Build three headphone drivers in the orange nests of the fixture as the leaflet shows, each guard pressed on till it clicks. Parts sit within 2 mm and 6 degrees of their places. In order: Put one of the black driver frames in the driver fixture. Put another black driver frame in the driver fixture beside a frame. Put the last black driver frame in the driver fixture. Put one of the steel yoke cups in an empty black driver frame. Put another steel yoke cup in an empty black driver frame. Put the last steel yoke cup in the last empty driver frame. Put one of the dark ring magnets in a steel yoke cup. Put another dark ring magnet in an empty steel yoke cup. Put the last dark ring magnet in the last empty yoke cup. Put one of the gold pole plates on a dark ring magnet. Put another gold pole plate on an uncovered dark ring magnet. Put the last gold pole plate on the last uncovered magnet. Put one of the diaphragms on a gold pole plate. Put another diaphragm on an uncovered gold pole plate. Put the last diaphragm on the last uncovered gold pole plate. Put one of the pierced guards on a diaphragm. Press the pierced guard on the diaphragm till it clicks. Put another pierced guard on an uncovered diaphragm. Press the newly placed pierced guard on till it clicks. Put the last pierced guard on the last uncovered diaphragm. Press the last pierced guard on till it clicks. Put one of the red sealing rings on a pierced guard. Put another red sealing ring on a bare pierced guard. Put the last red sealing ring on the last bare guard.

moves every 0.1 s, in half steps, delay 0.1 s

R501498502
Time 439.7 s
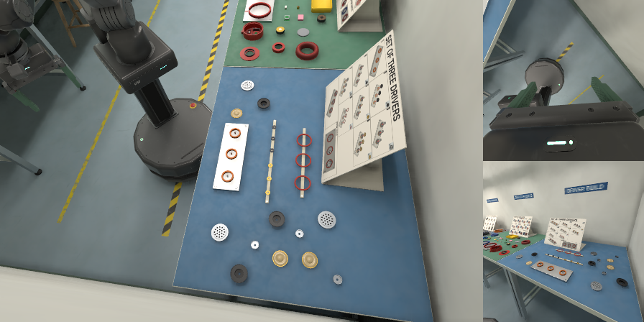C562 R360630374500600500422500437110e369537459

B501498502
R501500502 B505493507
B511487515
B517480523
B522474530
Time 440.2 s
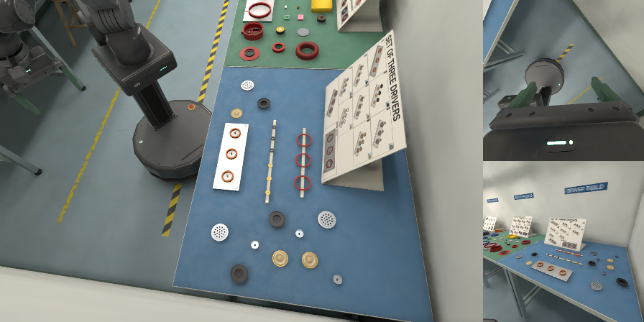C562 R364629368500600500425500434110e369537453

B526468536
B531463542
B535459548
B539455552
B542452556
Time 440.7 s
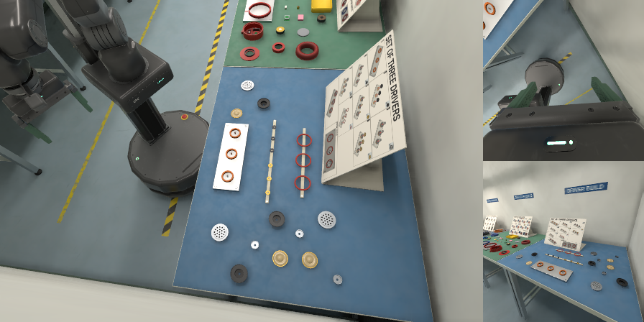C562 R381629344500600500437500423110e373537429

B544449559
B545448561
B546447562
B547447562
B546447562
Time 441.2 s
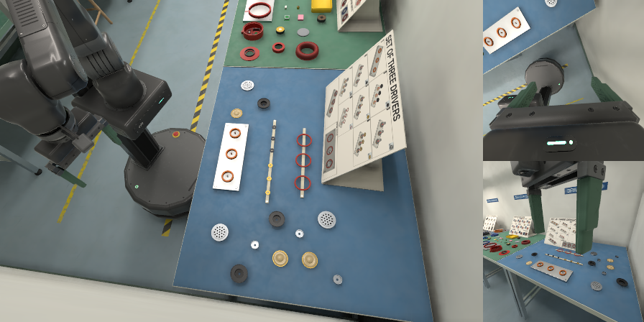C562 R411630316500600500456500410110e383537397

B545449560
B542451557
B539454553
B536458549
B532463543
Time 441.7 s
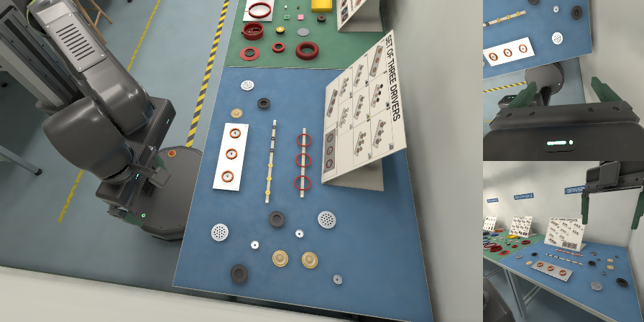C562 R443630297500600500475500403110e399537371

B528468537
B523473531
B517478525
B512485517
B507492509
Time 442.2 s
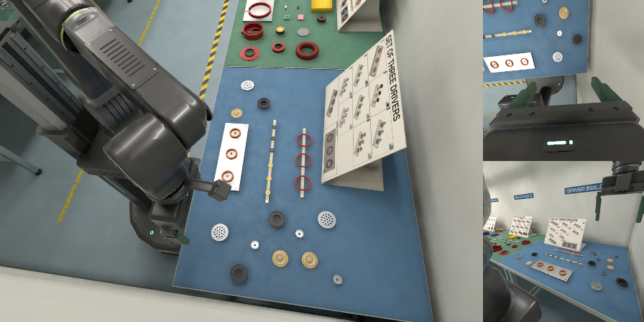C562 R462630290500600500486500401110e410537359

hold
hold
hold
hold
hold
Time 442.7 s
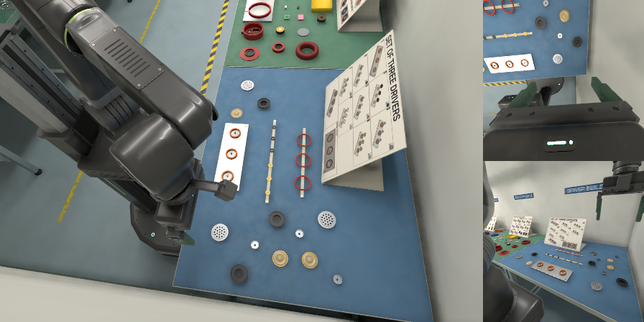C562 R462630290500600500487500401110e410537358

hold
R506500492500510500460
R512504482500522500460
R513506480500530500460
R510506485500532500500
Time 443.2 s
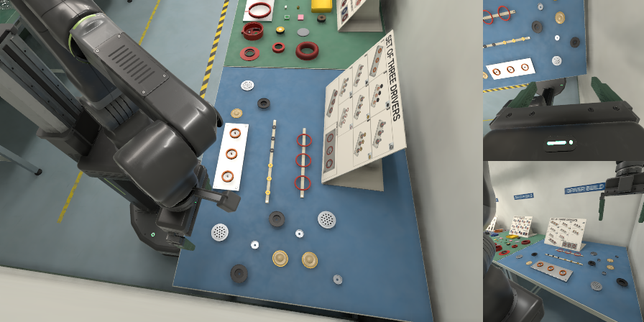C562 R465630287500600500473500404109e413538356

R507508488500534500460
R507510488498536501470
R509512487498536501500
R510514489499534498500
R507514488499534498500
